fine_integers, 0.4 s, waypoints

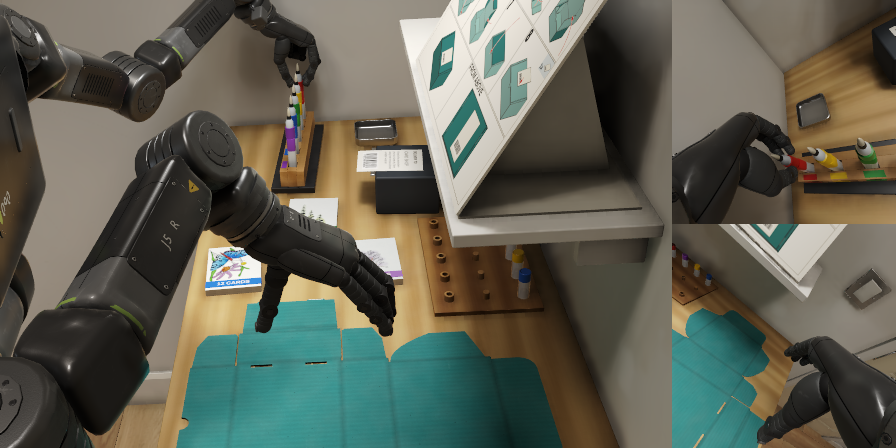R 408 -199 261, 0 0 -100, 100 0 0, 96, tips 15 -12 123, 21 106 124, 4 106 125, -13 107 122, -28 104 102. L 425 715 128, 0 0 -100, -97 -24 0, 14, tips 16 -31 124, 25 -60 125, 6 -61 125, -10 -42 57, -22 -42 51. Base. Camera 384 -882 807, 5 84 -54, 99 -9 -5
40750,-19914,26140,22211,22201,54,9600,1494,-1205,12306,2111,10566,12424,395,10633,12532,-1254,10669,12162,-2815,10436,10223,42523,71543,12827,24733,-19355,-42,1414,1602,-3132,12399,2458,-6041,12532,553,-6052,12489,-980,-4189,5669,-2185,-4175,5052,0,0,0

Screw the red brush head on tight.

40739,-19902,26159,22223,22207,62,9600,1492,-1200,12307,2112,10562,12425,393,10631,12533,-1256,10666,12164,-2815,10434,10224,42569,71509,12746,29911,-9495,-19,2521,1508,-2620,12401,2358,-6641,12532,653,-6652,12489,-970,-3998,6454,-2077,-3855,5613,-10,-3,0
